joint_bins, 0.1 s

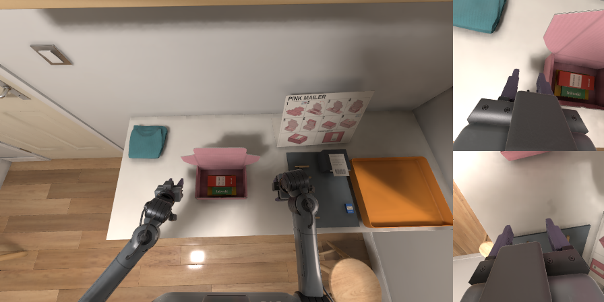R joints -16 -3 2 112 -15 -96 -79, 339 -230 133, 1 0 -100, 100 1 1, 71. L joints -25 30 -25 120 17 -52 24, 371 223 154, 61 0 -79, 0 -100 0, 39. Torso joints 665. Base. Head 0 69. Camera 216 0 932, 36 0 -93, 0 -100 0

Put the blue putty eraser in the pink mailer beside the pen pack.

128 122 150 128 123 130 108 192 128 128 128 128 128 128 128 106 128 128 128 128 128 128
